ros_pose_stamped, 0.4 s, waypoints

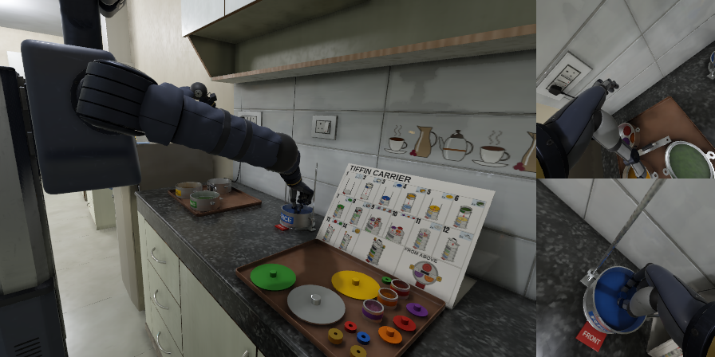R 702 -31 62, -2 1 -100, 99 12 -2, 2, tips 16 37 124, 17 62 125, 7 45 63, -10 43 56, -22 42 50. L 592 357 318, 5 0 -100, -100 3 -5, 96, tips 15 36 106, 21 -130 107, 4 -131 108, -12 -131 104, -30 -124 85. Base. Camera -26 -742 426, 61 76 -23, 78 -62 4
right_pose: {position: {x: 0.7016, y: -0.0314, z: 0.0620}, orientation: {x: -0.665, y: -0.747, z: 0.000, w: 0.011}}
right_gripper: {position: 0.0020}
right_thumb: {thumb_x: 0.0158, thumb_y: 0.0366, thumb_z: 0.1243}
right_index: {index_x: 0.0173, index_y: 0.0624, index_z: 0.1254}
right_middle: {middle_x: 0.0068, middle_y: 0.0447, middle_z: 0.0626}
right_ring: {ring_x: -0.0102, ring_y: 0.0431, ring_z: 0.0557}
right_little: {little_x: -0.0220, little_y: 0.0419, little_z: 0.0505}
left_pose: {position: {x: 0.5923, y: 0.3570, z: 0.3179}, orientation: {x: -0.696, y: 0.718, z: -0.015, w: 0.017}}
left_gripper: {position: 0.0960}
left_thumb: {thumb_x: 0.0154, thumb_y: 0.0362, thumb_z: 0.1063}
left_index: {index_x: 0.0214, index_y: -0.1299, index_z: 0.1070}
left_middle: {middle_x: 0.0045, middle_y: -0.1307, middle_z: 0.1078}
left_ring: {ring_x: -0.0121, ring_y: -0.1314, ring_z: 0.1039}
left_little: {little_x: -0.0303, little_y: -0.1241, little_z: 0.0845}
base: {forward: 0.0000, left: 0.0000, turn_left: 0.000}

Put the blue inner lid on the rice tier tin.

right_pose: {position: {x: 0.7010, y: -0.0309, z: 0.0636}, orientation: {x: -0.664, y: -0.748, z: 0.001, w: 0.010}}
right_gripper: {position: 0.0058}
right_thumb: {thumb_x: 0.0155, thumb_y: 0.0333, thumb_z: 0.1246}
right_index: {index_x: 0.0174, index_y: 0.0658, index_z: 0.1254}
right_middle: {middle_x: 0.0068, middle_y: 0.0448, middle_z: 0.0626}
right_ring: {ring_x: -0.0096, ring_y: 0.0419, ring_z: 0.0560}
right_little: {little_x: -0.0213, little_y: 0.0409, little_z: 0.0513}
left_pose: {position: {x: 0.5715, y: 0.3917, z: 0.2716}, orientation: {x: -0.696, y: 0.717, z: -0.015, w: 0.017}}
left_thumb: {thumb_x: 0.0155, thumb_y: 0.0363, thumb_z: 0.1062}
left_index: {index_x: 0.0213, index_y: -0.1300, index_z: 0.1070}
left_middle: {middle_x: 0.0045, middle_y: -0.1314, middle_z: 0.1071}
left_ring: {ring_x: -0.0119, ring_y: -0.1317, ring_z: 0.1035}
left_little: {little_x: -0.0305, little_y: -0.1257, little_z: 0.0835}
